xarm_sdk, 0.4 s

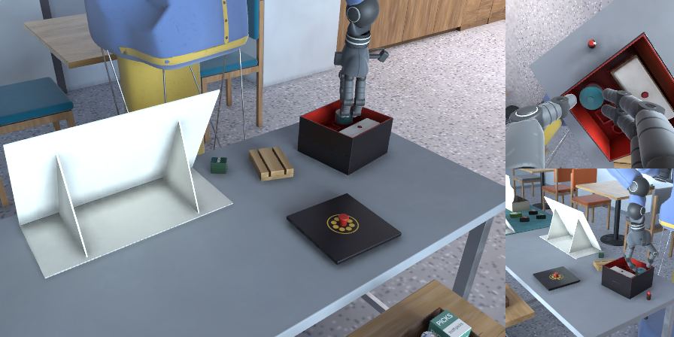R 666 48 117, -14 12 -98, 72 -66 -19, 43, tips 0 -34 176, 15 31 178, -15 32 178. Camera 1361 -988 653, -61 60 -52, 70 71 0
arm.set_servo_cartesian([665.7, 48.1, 116.6, -169.2, 0.3, 47.5])
arm.set_gripper_position(242)
arm.move_thumb(0.0, -34.3, 176.3)
arm.move_index(15.2, 31.1, 177.9)
arm.move_middle(-15.2, 32.1, 177.6)

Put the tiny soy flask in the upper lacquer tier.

arm.set_servo_cartesian([658.3, 69.0, 149.0, -171.2, 0.2, 28.3])
arm.set_gripper_position(170)
arm.move_thumb(0.0, -29.3, 175.8)
arm.move_index(15.2, 22.2, 177.2)
arm.move_middle(-15.2, 23.6, 177.2)
